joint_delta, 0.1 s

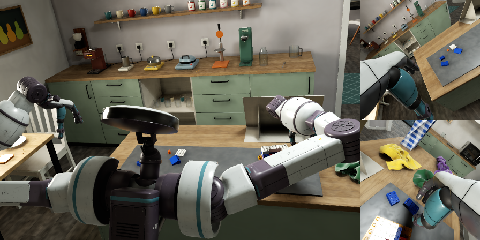R joints 147 63 -118 100 -113 98 -64, 738 -513 114, 1 1 -100, 15 -99 -1, 42, tips 22 27 153, 33 89 154, 9 89 154. L joints 118 107 -33 131 110 -96 30, 361 459 394, 0 0 -100, -100 1 0, 119, tips 21 14 152, 30 -130 154, 6 -130 154. Torso joints 374. Base. Camera -707 -433 962, 85 31 -42, 28 -95 -13

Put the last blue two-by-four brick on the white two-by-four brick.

R477485499467518531578499t500500500i500500500m500500500 Li500500500m500500500 B500500500
